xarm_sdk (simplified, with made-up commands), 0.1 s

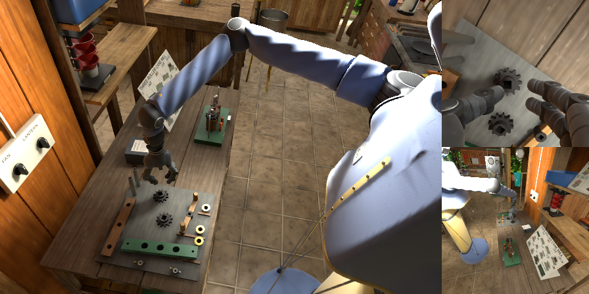R 797 -83 116, -3 -1 -100, -78 -63 2, 32, tips 0 -28 176, 15 27 178, -15 27 178. Base. Camera 396 560 1116, 16 -67 -73, -95 -31 7
arm.set_servo_cartesian([796.6, -82.9, 115.8, 178.6, 0.7, -51.0])
arm.set_gripper_position(177)
arm.move_thumb(0.0, -27.7, 176.4)
arm.move_index(15.2, 26.5, 178.2)
arm.move_middle(-15.2, 26.5, 178.2)
base.move(0.0, 0.0, 0.0)

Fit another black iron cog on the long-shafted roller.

arm.set_servo_cartesian([799.6, -64.9, 89.3, 179.3, 0.6, -50.0])
arm.set_gripper_position(176)
arm.move_thumb(0.0, -28.2, 176.6)
arm.move_index(15.2, 26.1, 177.6)
arm.move_middle(-15.2, 26.1, 177.6)
base.move(0.0, 0.1, 0.0)
